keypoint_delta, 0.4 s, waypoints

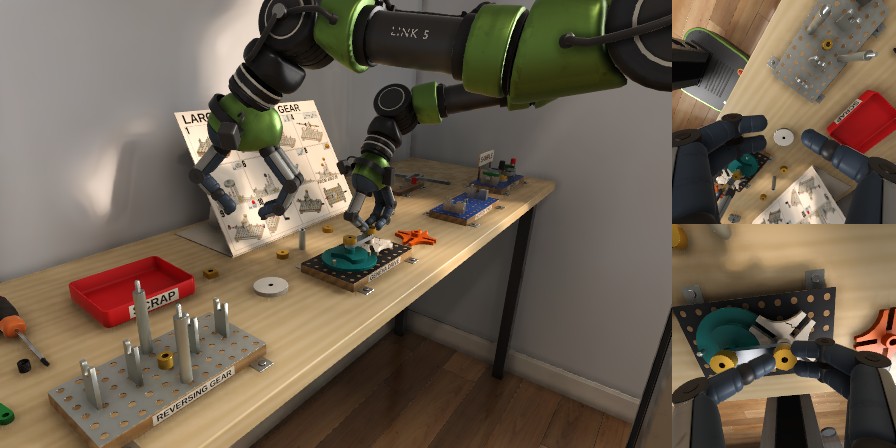R 72 318 817, 0 100 1, 63 -1 77, 15, tips 0 -17 127, 12 15 129, -12 16 130. L -108 196 552, 0 100 0, -99 0 14, 33, tips 0 26 130, 12 -24 131, -12 -24 131. Base. Camera 1177, 1 35 94, 100 -2 0

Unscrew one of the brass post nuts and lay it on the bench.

R503502500530499507467500489t500505498i500497498m500495498 L500500500496500501505500500t500500500i500500500m500500500 B500500500
